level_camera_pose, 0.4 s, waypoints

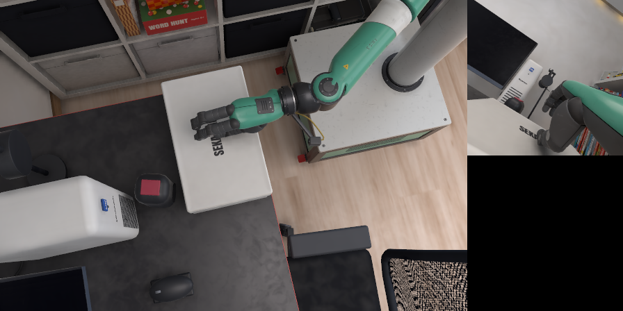R -50 954 242, -76 63 -17, -62 -78 -13, 44, tips 21 31 152, 30 95 155, 6 95 155. Camera 1840, 0 98 19, 100 0 0
R487739311424563483438422487044t500500500i500500500m500500500

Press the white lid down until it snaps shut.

R487738311424563483439422486075t500470501i500506500m500506500
